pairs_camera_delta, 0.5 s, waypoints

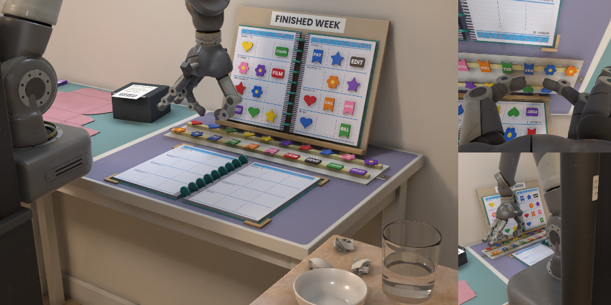R -46 -88 1658, 1 93 37, -82 -21 53, 29, tips 0 -28 158, 30 124 158, 0 25 160, -30 124 158. Base. Camera 589, -2 -93 -36

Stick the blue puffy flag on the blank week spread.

position x=+26 y=+10 z=-26 rotation rx=+0.1 ry=+3.6 rz=+1.5 grip=-1 thumb thumb_x=+0 thumb_y=+0 thumb_z=+0 index index_x=+0 index_y=+1 index_z=-1 middle middle_x=+0 middle_y=+0 middle_z=+0 ring ring_x=+0 ring_y=+1 ring_z=-1 | base forward=+0 left=+0 turn_left=+4.6
